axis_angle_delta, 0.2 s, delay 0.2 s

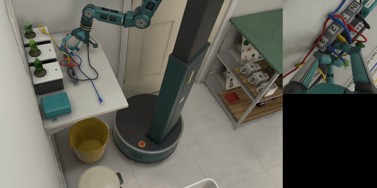R 384 361 50, -1 87 -48, -5 48 87, 31, tips 0 27 115, 20 11 152, -19 11 151. Base. Camera -451 998 1060, 30 -54 -79, -78 -61 12

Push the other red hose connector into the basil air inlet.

position: 0.1 -0.9 0.3; gripper: 3.0; thumb: 0.0 0.0 0.0; index: 0.0 0.0 0.0; middle: 0.1 0.0 0.0
base: 0.0 0.0 0.0
